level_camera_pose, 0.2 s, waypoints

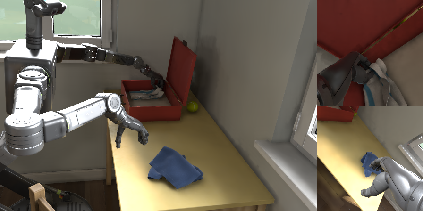R -60 655 1036, -1 100 0, 85 0 53, 81, tips 15 -1 124, 21 94 126, 4 95 125, -12 95 122, -27 94 107. L 57 764 1855, 17 99 3, -97 17 -20, 1, tips 14 -41 122, 21 -57 125, 4 -58 124, -13 -53 122, -27 -55 110. Base. Camera 818, 3 43 90, 100 -8 0
R485664509499600500585500553081t500500500i500500500m500500500r500500500l500500500 L514691714517599503403517480001t500500500i500500500m500500500r500500500l500500500 B500500500

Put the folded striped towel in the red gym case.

Ri500499500l499502500 L514692714517599503403517480000t503489496i500508497m500503499
